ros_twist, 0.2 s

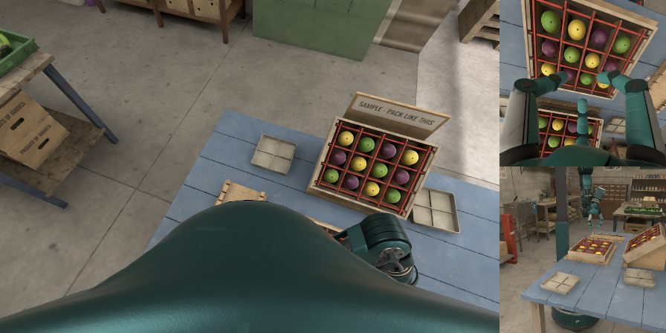R 127 -293 213, 0 0 -100, 60 80 0, 53, tips 0 -35 152, 30 17 153, -30 17 152. Base. Camera 94 -1 852, 47 -1 -88, -1 -100 0

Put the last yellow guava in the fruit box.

finished: true
